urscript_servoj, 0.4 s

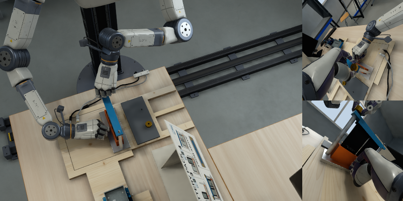R joints 28 38 -45 62 -41 60 71, 541 -171 38, 18 64 -75, 19 73 66, 0, tips 21 44 80, 17 48 124, 6 44 74, -10 40 66, -23 39 60. L joints 48 3 -66 105 23 -90 42, 452 -137 195, 0 0 -100, -82 57 0, 7, tips 9 -32 124, 21 -65 125, 7 -44 70, -10 -42 62, -21 -41 56. Torso joints 733. Camera 1143 -248 1340, -45 20 -87, 37 93 2
servoj([0.4922, 0.6595, -0.7838, 1.0741, -0.7112, 1.0500, 1.2409]) # right
rq_move(255) # right
set_thumb([0.021, 0.044, 0.080]) # right
set_index([0.017, 0.048, 0.124]) # right
set_middle([0.006, 0.044, 0.074]) # right
set_ring([-0.010, 0.040, 0.066]) # right
set_little([-0.023, 0.039, 0.060]) # right
servoj([0.8317, 0.0467, -1.1447, 1.8325, 0.4081, -1.5654, 0.7296]) # left
rq_move(235) # left
set_thumb([0.009, -0.032, 0.124]) # left
set_index([0.021, -0.065, 0.125]) # left
set_middle([0.007, -0.044, 0.070]) # left
set_ring([-0.010, -0.042, 0.062]) # left
set_little([-0.021, -0.041, 0.056]) # left
set_torso([0.733])

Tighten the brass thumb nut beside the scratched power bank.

servoj([0.4950, 0.6463, -0.7917, 1.0413, -0.7222, 1.0546, 1.2296]) # right
set_thumb([0.021, 0.045, 0.080]) # right
set_index([0.020, 0.033, 0.117]) # right
set_middle([0.006, 0.044, 0.075]) # right
set_ring([-0.010, 0.040, 0.067]) # right
servoj([0.8337, 0.0457, -1.1419, 1.8230, 0.4123, -1.5612, 0.7243]) # left
rq_move(255) # left
set_thumb([0.006, -0.046, 0.121]) # left
set_index([0.026, -0.051, 0.121]) # left
